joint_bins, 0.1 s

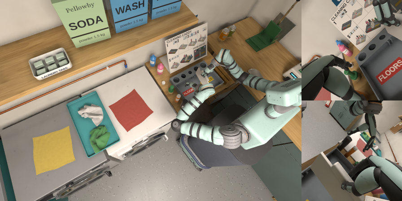R joints 47 18 -14 100 110 -129 13, 455 -59 176, 0 0 -100, 7 100 0, 9, tips 15 27 105, 16 50 105, 2 48 105. L joints 49 39 -40 130 87 -140 121, 423 115 176, 0 0 -100, -100 0 0, 81, tips 13 10 103, 18 -89 104, 3 -90 105. Torso joints 302. Base. Camera 192 708 1234, 29 -26 -92, -58 -81 4

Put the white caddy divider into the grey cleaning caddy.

128 128 128 128 128 128 128 0 128 128 128 128 128 128 128 128 128 128 128 128 128 128 128 128 255 128 128 128 128 128 128 128 128 128 128 128 128 128
